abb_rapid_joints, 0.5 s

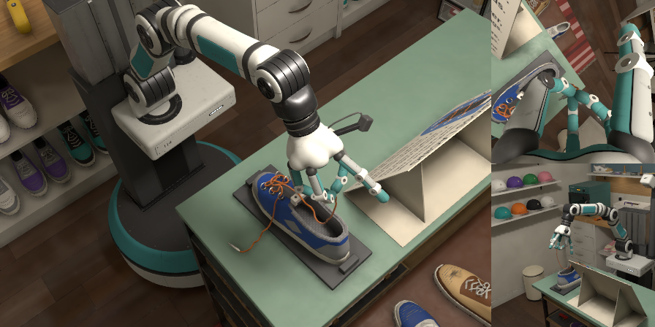R joints 1 24 54 0 72 89, 756 -9 272, 51 0 -86, 0 -100 0, 2, tips 0 -8 134, 97 -31 142, 6 7 134, -7 8 134, -94 -30 142. Torso joints 453. Base. Camera 1087 -420 1114, -48 33 -81, 66 75 -8
MoveAbsJ [1.0,24.2,53.6,0.5,71.7,89.2], vmax, fine, tool0;
g_MoveTo 2.5;
Set_thumb [0.0,-7.6,133.8];
Set_index [97.0,-31.3,141.6];
Set_middle [6.2,7.3,134.0];
Set_ring [-6.6,8.2,134.2];
Set_little [-93.5,-30.4,142.5];
Set_torso [453.4];
Set_base [0.0,0.0,0.0];

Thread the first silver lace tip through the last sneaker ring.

MoveAbsJ [-0.2,22.5,60.3,-0.2,73.5,90.3], vmax, fine, tool0;
g_MoveTo 0.0;
Set_thumb [0.0,-3.4,129.6];
Set_index [96.7,-31.1,141.8];
Set_middle [2.4,3.5,130.5];
Set_ring [-2.6,3.8,130.1];
Set_little [-93.6,-30.4,142.4];
Set_base [0.1,-0.1,0.0];
